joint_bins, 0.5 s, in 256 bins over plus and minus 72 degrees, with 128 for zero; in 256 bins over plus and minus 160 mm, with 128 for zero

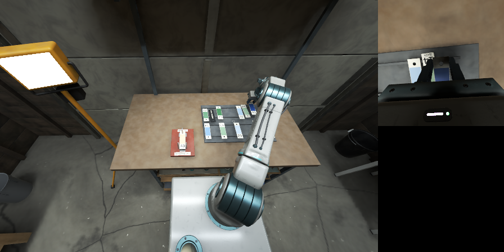R joints 30 70 1 51 11 43 -36, 732 -339 74, 32 0 -95, -2 -100 0, 35. Torso joints 553. Base. Camera -3 148 795, 59 -2 -81, -3 -100 0

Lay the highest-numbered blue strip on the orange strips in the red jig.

119 102 129 180 130 103 134 67 128 128 128 128
